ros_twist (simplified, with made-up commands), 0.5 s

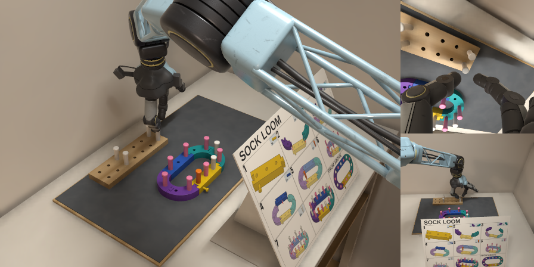R 886 -289 98, 4 -12 -99, 36 -92 13, 21, tips 0 -23 176, 30 124 158, 0 21 178, -30 124 157. Base. Camera 205 522 823, 45 -67 -59, -82 -57 2

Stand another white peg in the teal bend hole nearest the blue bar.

twist: {linear: {x: 0.005, y: 0.000, z: -0.006}, angular: {x: 0.00, y: 0.00, z: 0.03}}
gripper: {position: 0.021}
thumb: {thumb_x: 0.000, thumb_y: 0.000, thumb_z: 0.000}
index: {index_x: 0.000, index_y: 0.002, index_z: -0.002}
middle: {middle_x: 0.000, middle_y: 0.000, middle_z: 0.000}
ring: {ring_x: 0.000, ring_y: 0.000, ring_z: 0.000}
cmd_vel: {linear: {x: 0.000, y: 0.000}, angular: {z: 0.000}}
